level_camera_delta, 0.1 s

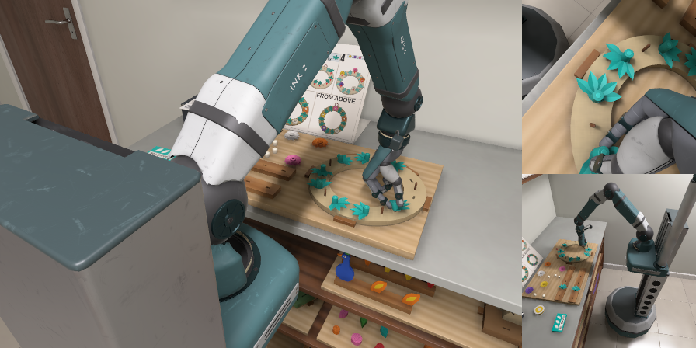R 284 537 674, 45 80 -39, -65 60 46, 3, tips 15 35 125, 15 60 126, 7 45 65. Base. Camera 595, -2 56 83, 100 3 0

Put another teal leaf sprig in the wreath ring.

R503501497500501500498t501508497i501492498m500499500 B500500500
